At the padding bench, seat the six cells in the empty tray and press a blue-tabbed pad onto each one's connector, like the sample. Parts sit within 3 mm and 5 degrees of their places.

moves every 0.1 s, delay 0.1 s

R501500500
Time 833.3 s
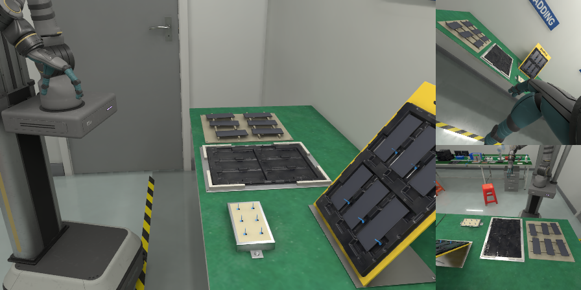C525 R401565474500600500599500483081t513490603i518589604m503590605e361496548

B502498501
B507492505
B514485509
B522477514
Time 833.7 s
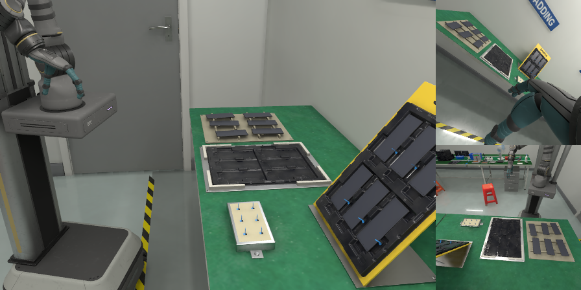C525 R403565472500600500599500484081t513490603i518589604m503590605e361496547

B529470518
B536463523
B541458526
B545455528
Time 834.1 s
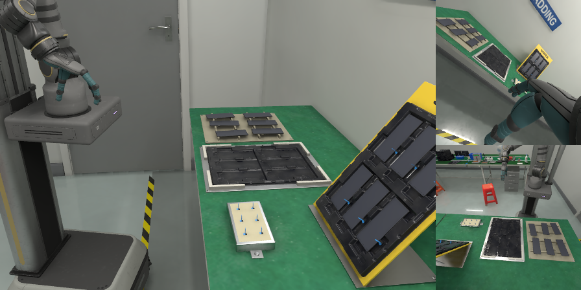C525 R418565460500600500599500490081t513490603i518589604m503590605e371496534

B547452530
B549450531
B550449532
B550450531
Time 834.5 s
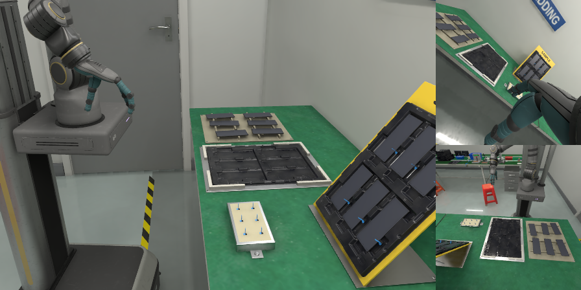C525 R439565446500600500600500497081t513490603i518589604m503590605e389496514

B548452530
B544455528
B539459525
B534464522
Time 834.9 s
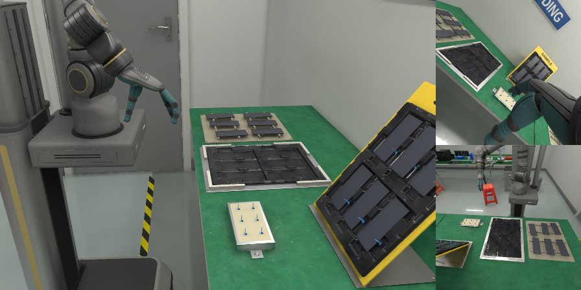C525 R468565429500600500600500507081t513490603i518589604m503590605e409496494

B529471518
B522478514
B514485509
R499499501 B506493505
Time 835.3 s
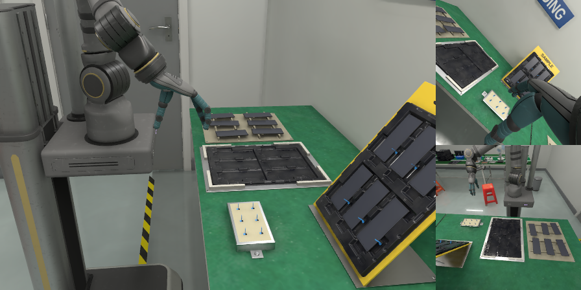C525 R484566422500600500599500512081t513490603i518589604m503590605e422496483

hold
hold
hold
hold
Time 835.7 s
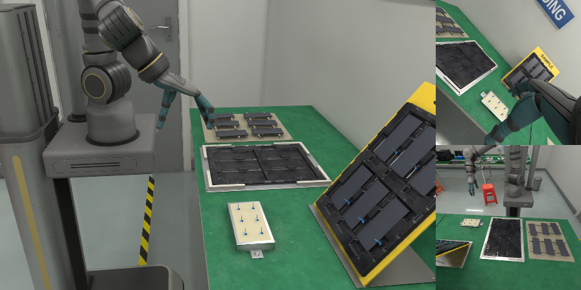C525 R484565422500600500599500512081t513490603i518589604m503590605e424496482

hold
Rm500497500
Ri498500500m500480498
Ri496500500m501457483
Ri495500500m502452463
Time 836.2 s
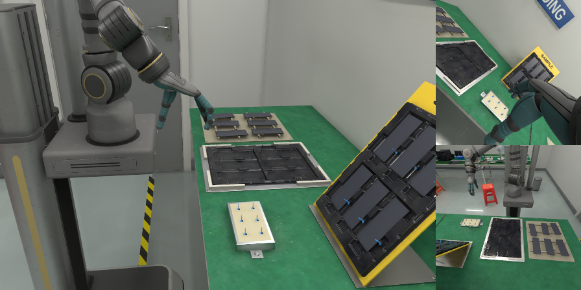C525 R484565422500600500599500512081t513490603i517589604m503578605e424496482

Rm501469462
Rm501488475
hold
Rm500499495
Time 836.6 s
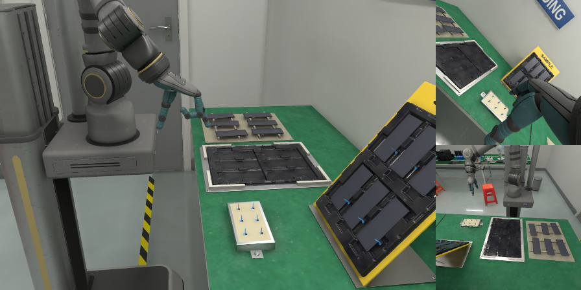C525 R484565422500600500599500512060t513490603i513587604m505538566e424496482

Rt500501501i500498501
R507499502500499500500t500507501i500493500
R516498504500497500500t500510499i500488493
R532500510500493500500t500512494i500488489
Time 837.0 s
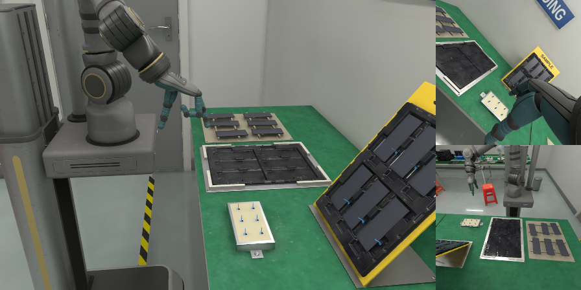C525 R485565422500600500599500513055t513492604i513582605m505537562e424496482

R548504516500488500500i500491487
R563510523500484500500i500497494
R571514528500482500500t497499492i500498496
R572517533500481500500t499497490
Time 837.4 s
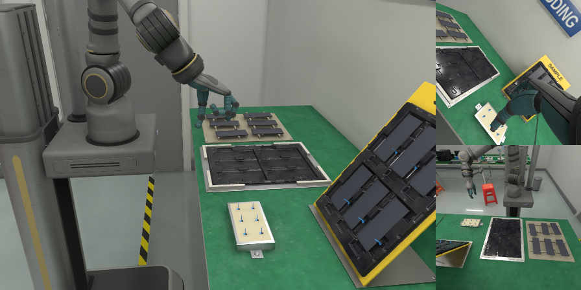C525 R502567428500600500596500527033t513508607i513571593m505537562e434496480

R569519537500480500500t499499489
R564520540500480499500t499502493
R559520542500479499500t500501500i500498500
R553521544500480499500t500499500i500501500
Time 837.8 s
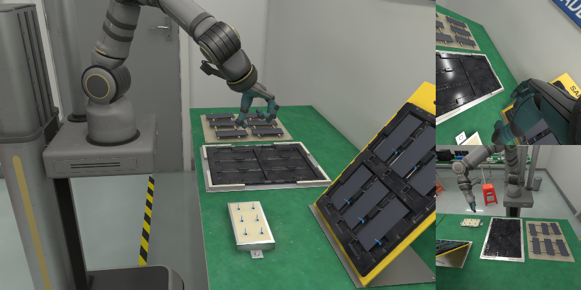C525 R526574441499600500587501550033t513508593i513570591m505537562e451501478

R548521546500480499500t500501498i500501500
R542522549500480499500i500501500
R537522552500480499500
R531523555500480499500
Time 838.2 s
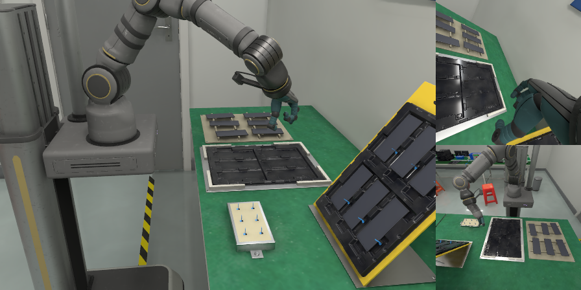C525 R543581458500600500572500570032t513509592i513570591m505537562e464507478

R526524557500480500500
R520524559500480500500
R515525562501480500500e519517516
R509525565501479499500e516516519
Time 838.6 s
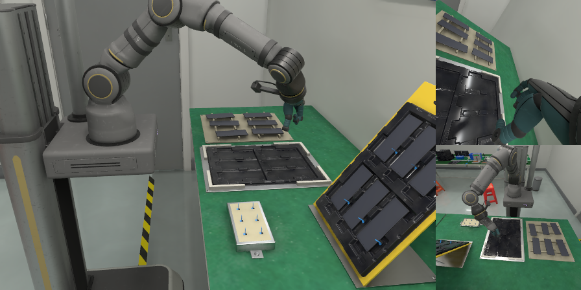C525 R551590478499600499552501585032t513509591i513570591m505537562e472514481

R505526567500480499500
R499527569500480500500
R494528572500480500500
R488529575500480500500
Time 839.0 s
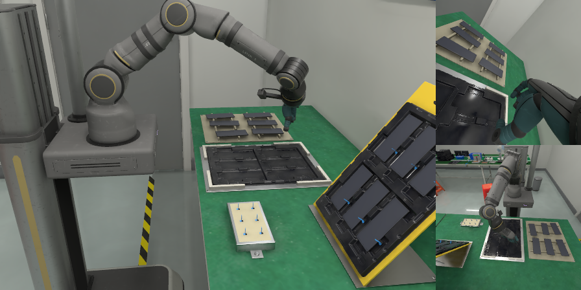C525 R553599502500600500530500595032t513509591i513570591m505537562e478519488

R484529577500480500500
R480529573500481500500
R479527567501483500500e504513527
R481523552501487500500
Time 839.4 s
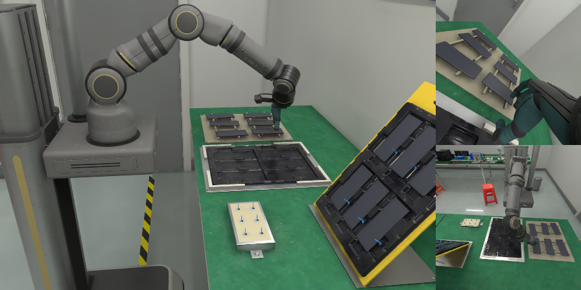C525 R547610529500600499506501600032t513509591i513570591m505537562e480524497

R486518537501491500500
R492511520
R497506508
hold
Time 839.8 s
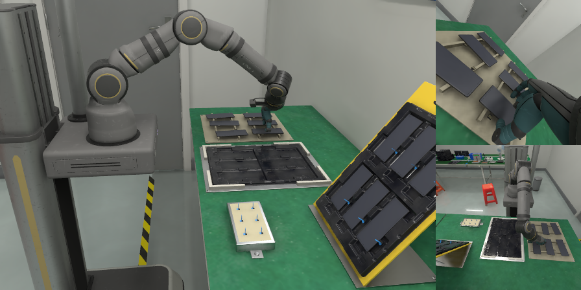C525 R542616541500600500496500600032t513509591i513570591m505537562e481528503

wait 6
R500499499
hold
hold
hold
hold
hold
R498504500500498499500
R497508501
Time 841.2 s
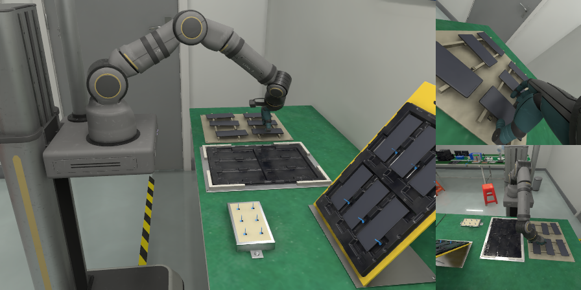C525 R542616541500600500496500600032t513509591i513570591m505537562e481528504

R497510501
R498507501500499500500
R498504500
R497501500
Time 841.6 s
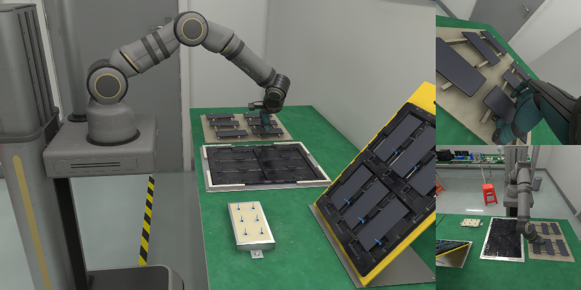C525 R541619542500600500494500600032t513509591i513570591m505537562e482529504

hold
hold
hold
hold
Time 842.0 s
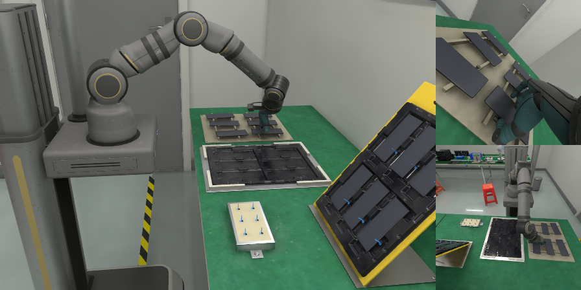C525 R541619542501600500493500600032t513509591i513570591m505537562e482529504

R500499499t500504499i500495500
hold
Ri500495500
R500499499t501505500i501495500
Rt500502500i500498500
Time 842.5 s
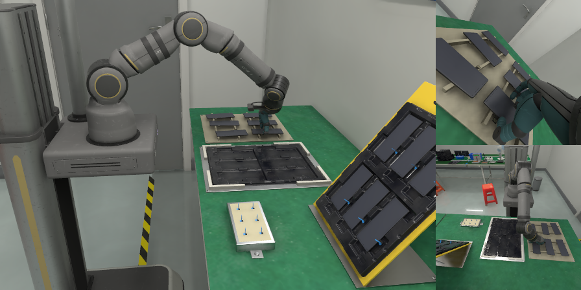C525 R541619542500600500493500600027t513512591i513566592m505537562e482528504

Rt500504499i500496499m500500499
Rt500505499m500500497
Rt500506499i501494498
Rt500506499m500500497
Rt500507499i501493498m500500497
Ri501492498
Rt500508498m500500497
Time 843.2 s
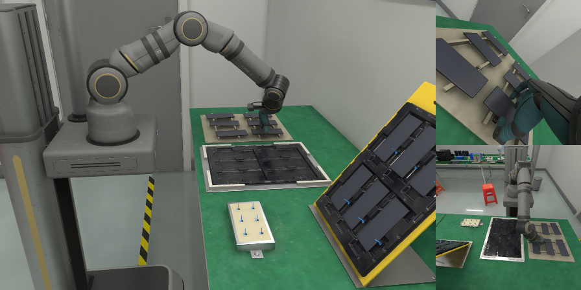C525 R541619542500600500493500600027t513512591i513566592m505537558e482528504

hold
hold
R500495500t500509498i501491497m501500498
R500491499
R498484494
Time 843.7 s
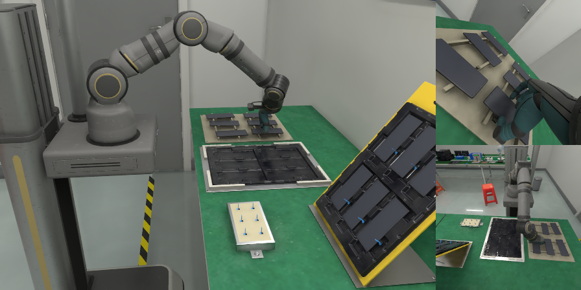C525 R541618542500600500493500600026t513513591i513566592m505537555e481528504

R495481485m500501498
R491483471
R486488457
R482494444500499500500
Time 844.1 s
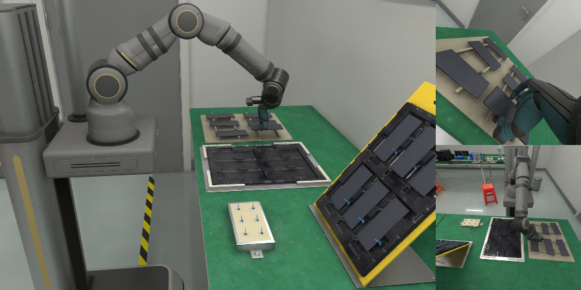C525 R539613536501600500493500600027t513513591i513566592m506538553e479524501

R479497436
R478499431500498501500e491486478
R477499430
R477499430
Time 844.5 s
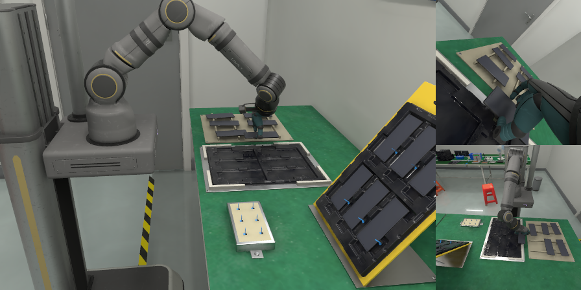C525 R531612513501600500492500600027t513513591i513566592m506538553e475517493

R477500430499499500500
R477501430
R477502431500498501500
R479506436
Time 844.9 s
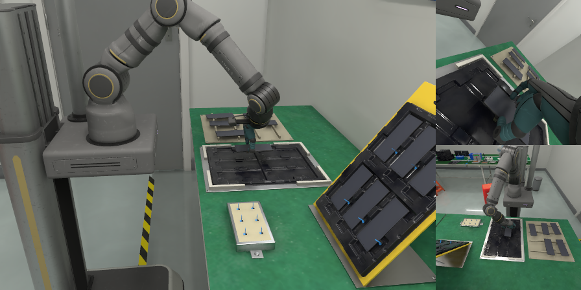C525 R523612489501600500491500600027t513513591i513566592m506538553e473514485

R481510444
R486511458499499500500
R491509473
R496506486
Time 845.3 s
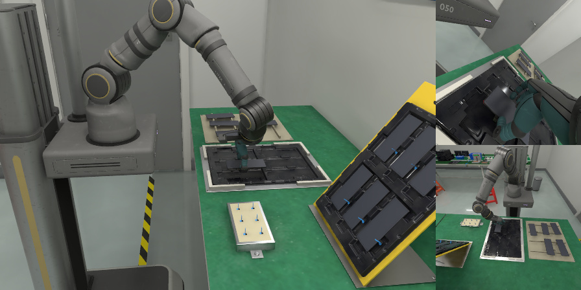C525 R517615470500600500489500599027t513513591i513566592m506538553e474516476

hold
hold
hold
R500499500
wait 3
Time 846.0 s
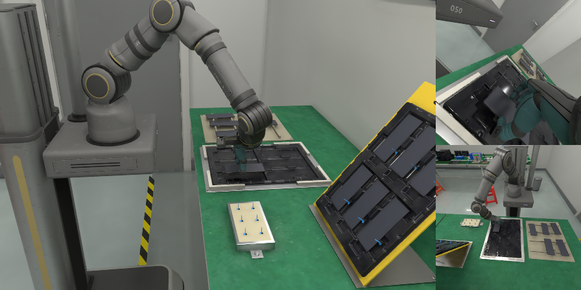C525 R516616468500600500489500599027t513513591i513566592m506538553e474517475

R500500500
hold
hold
R500500501
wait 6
R499506499e504505502
R499511498501499500500
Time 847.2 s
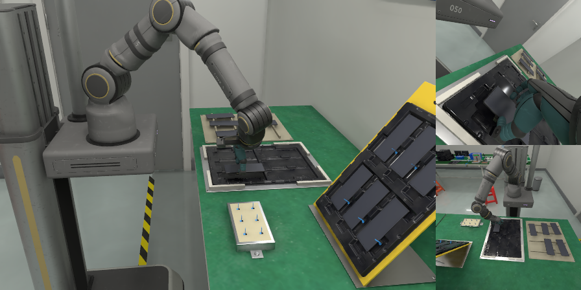C525 R516616468500600500489500599027t513513591i513566592m506538553e474517475

R499513499
R499510499
R500506500500499500500
R500503500
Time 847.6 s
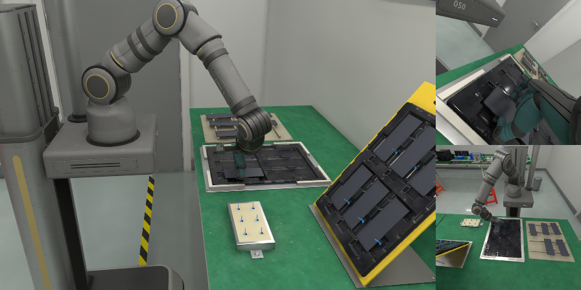C525 R516620468500600501488499599027t513513591i513566592m506538553e476520475

hold
hold
R500500500
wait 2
Rt500504499i501495499
R500499500t499500500i500499500
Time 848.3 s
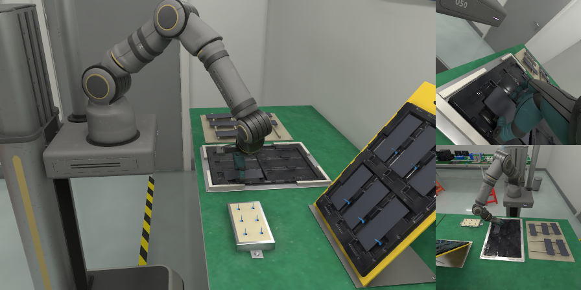C525 R516621468500600501487499599027t513513591i513566592m506538553e477520475

R500497500t499499500i500501500
R500496500t499498500i500502500
R500493500t500497500i499504500
R500490501m500499504
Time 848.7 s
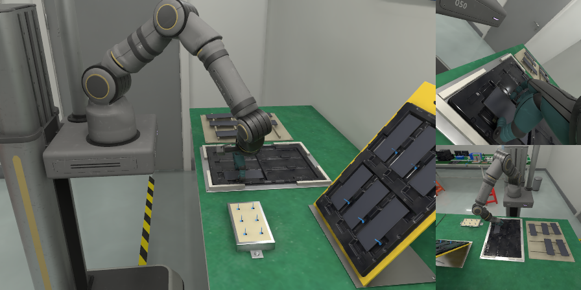C525 R516620468500600501487500599028t512512591i513567592m506538553e476520475

R500484506i500502500m500500505
R499480515m500500505
R498482531m500500505
R497487546500499500500m500499504
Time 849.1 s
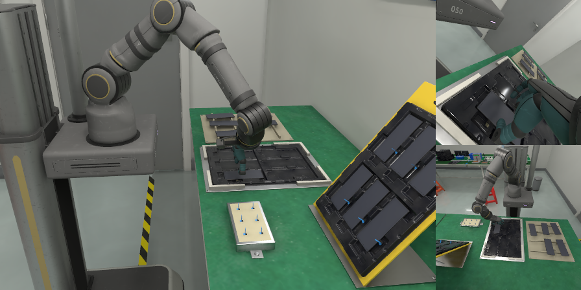C525 R516616470500600500487500599032t513509591i513570592m506538557e474517476

R496493562500498500500m500499504
R495497571
R494499576500498500500
R494500577500498501500e492492527
